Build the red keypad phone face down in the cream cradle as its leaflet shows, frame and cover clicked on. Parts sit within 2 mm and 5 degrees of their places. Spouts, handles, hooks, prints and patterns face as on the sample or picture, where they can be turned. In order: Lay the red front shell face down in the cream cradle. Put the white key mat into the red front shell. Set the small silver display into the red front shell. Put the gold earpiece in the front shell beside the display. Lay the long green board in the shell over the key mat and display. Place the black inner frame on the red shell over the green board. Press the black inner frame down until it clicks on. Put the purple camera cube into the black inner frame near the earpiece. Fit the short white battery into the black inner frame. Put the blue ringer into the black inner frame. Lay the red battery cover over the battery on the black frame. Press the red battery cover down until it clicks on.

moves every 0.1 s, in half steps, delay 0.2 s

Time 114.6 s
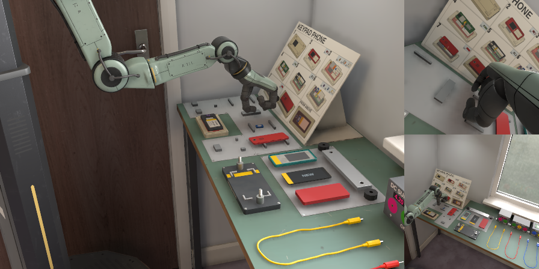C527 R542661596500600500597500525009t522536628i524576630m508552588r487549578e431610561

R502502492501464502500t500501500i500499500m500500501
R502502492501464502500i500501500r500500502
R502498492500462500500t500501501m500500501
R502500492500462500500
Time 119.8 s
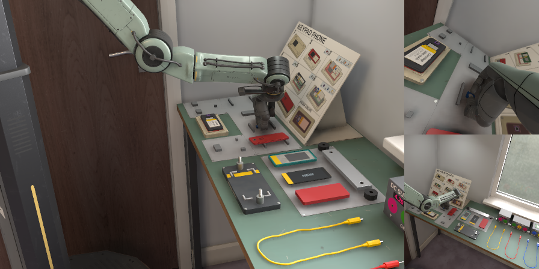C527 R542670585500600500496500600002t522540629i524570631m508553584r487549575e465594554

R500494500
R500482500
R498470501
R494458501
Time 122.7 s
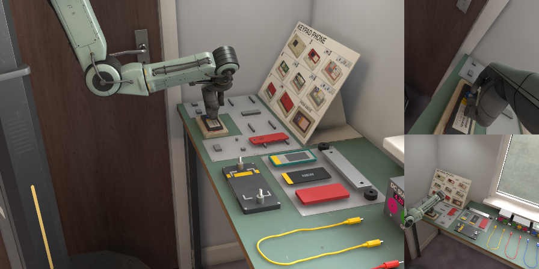C527 R502665596498600501484499599002t522540629i524570631m508553581r487550572e428611557

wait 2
Rt500502499i500499499
Rt500499500i500499500
Ri500501500
hold
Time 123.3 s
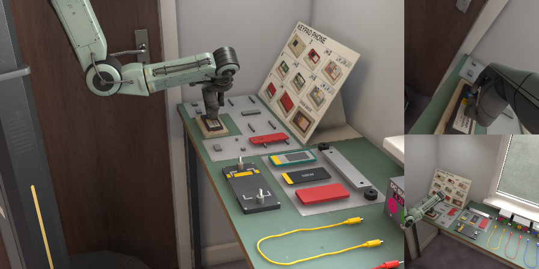C527 R502665596498600501484499599002t522540629i524570631m508553581r487550572e428611557

Rt500498500i499504500m500500501r500500501
Ri499504500m500500505r500499504
Rt500499500m500500507r500499506
Rm500500506r500499505
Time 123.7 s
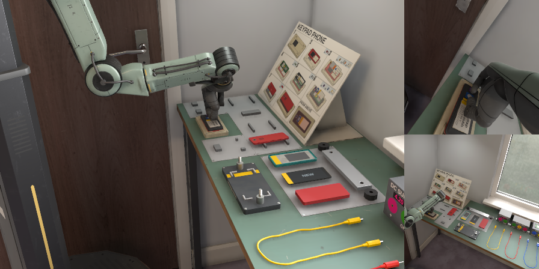C527 R502665596498600501484499599004t522539629i524571631m508553581r487550572e428611557

Rr500500504
Rm500500502r500500502
hold
hold
R500490500t500497500i499504500m500500501
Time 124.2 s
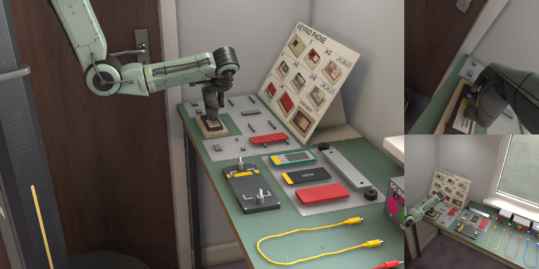C527 R502665596498600501484499599006t522538629i524574631m508552588r487549579e428611557

R502480499t500493501i499507500
R504474495t500491501i499510500
R512472489t500489500i499510499
R530478476497498499500t500490501i499509501
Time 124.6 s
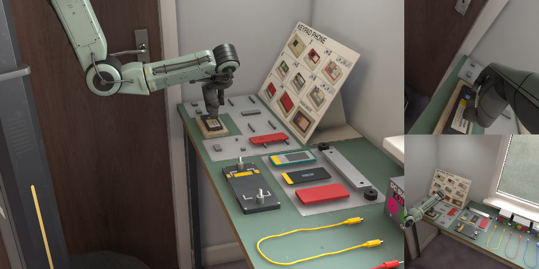C527 R503662596498600501484499599014t522533629i523580631m508552589r487549579e429611557

R548486462496496500500i499506501
R564494451495496498500
R572498444495496498500
R575500441495496498500
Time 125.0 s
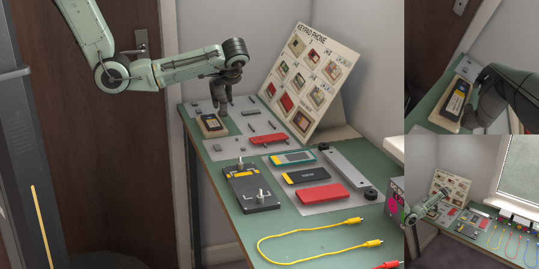C527 R509658591498600499483500599029t522523630i522590632m508552590r487549579e435609556

R575500441494496497500
R575500441494494497500
R575502441494494497500
R572508444494496497500
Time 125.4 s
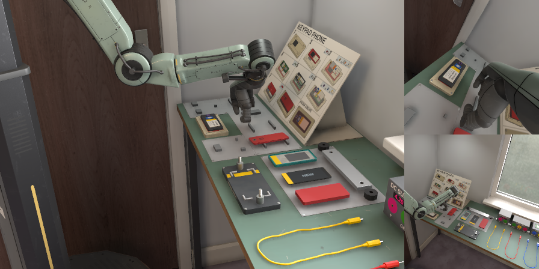C527 R527658576500600495479505598030t522522630i522590632m508552590r487549579e451603553

R566514450495496496500
R553516459495498496500
R536516471496498497500
R519512485
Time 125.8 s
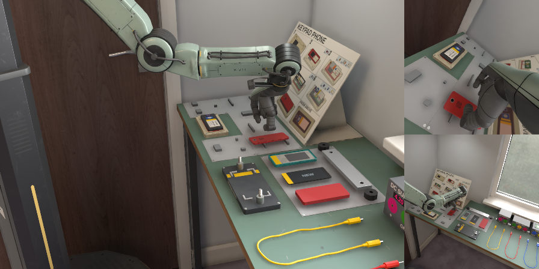C527 R543660564502600492476508597030t522522630i522590632m508552590r487549579e467592549

R508506493
hold
R500500500499500498500
hold
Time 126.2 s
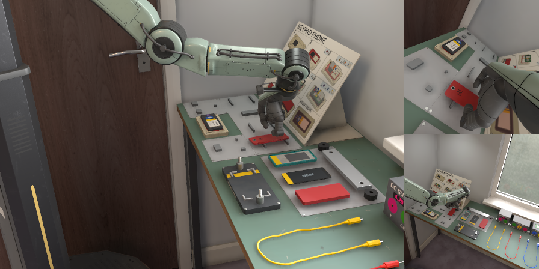C527 R546663561502600491475509596030t522522630i522590632m508552590r487549579e474586547

hold
R500504500
R497510499
R497516499
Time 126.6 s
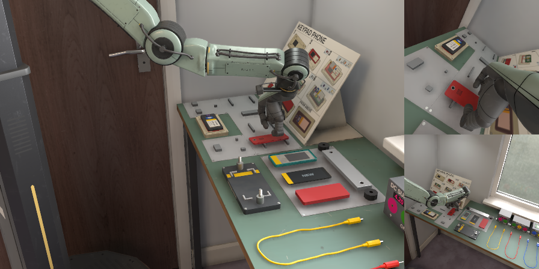C527 R546663561503600490475510596030t522522630i522590632m508552590r487549579e474587547

R497518499
R497516499
R497516499
R498512501499500498500
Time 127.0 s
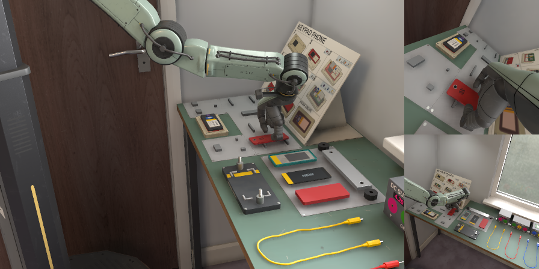C527 R546666561503600490475510596030t522522630i522590632m508552590r487549579e474586547

R500506500
hold
hold
hold
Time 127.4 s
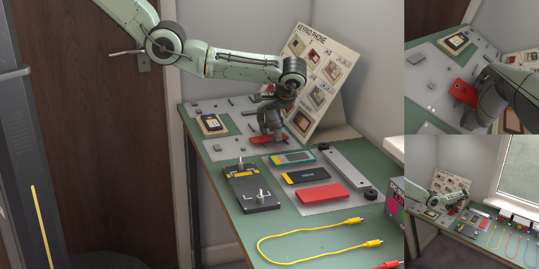C527 R546669561503599490475511596030t522522630i522590632m508552590r487549579e474587547

Rt500504499i500497499
Rt501505499i501495499
hold
Rt500499500i500501500
Rt499501500i500500499m500500498r500500498
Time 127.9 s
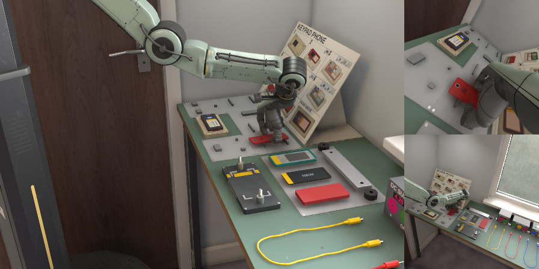C527 R546668561503599490475511596027t522524630i522588631m508552590r487549579e474587547

Rm500499496r500500496
Rt500504499i500496499
Rt501504498m500500496r500500496
Rm500500496r500500497
